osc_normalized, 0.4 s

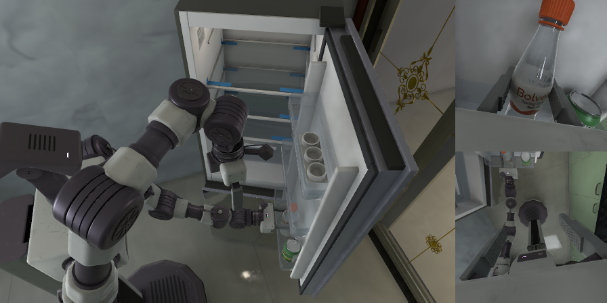R 439 -77 1414, 0 0 -100, 0 -100 0, 104. L 711 -3 923, 96 -28 0, -28 -96 0, 59. Camera 354 -454 2048, 13 60 -79, 96 -27 -4

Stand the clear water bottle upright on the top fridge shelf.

[0.000, 0.000, 0.000, 0.000, 0.000, 0.000, -1.00, 0.003, -0.001, 0.099, 0.002, 0.004, 0.002, 0.08]
